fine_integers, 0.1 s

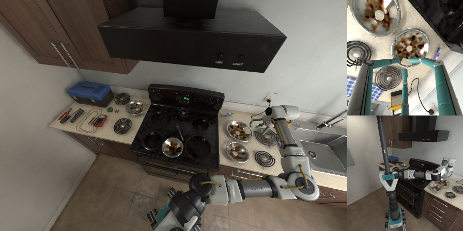R 3 -865 197, 20 -18 -96, 63 -73 27, 32, tips 0 -24 198, 19 11 198, -19 11 198. Base. Head -42 50. Camera 55 -65 966, 47 -42 -77, -67 -74 -1
295,-86505,19682,27075,10182,1772,3199,0,-2399,19804,1864,1086,19788,-1874,1079,19799,0,0,0,-7350,8795

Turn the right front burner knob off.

7325,-85759,19602,24062,11026,1901,3782,0,-2599,20004,2264,1286,19988,-2274,1279,19999,2,18,-1,-7350,8795
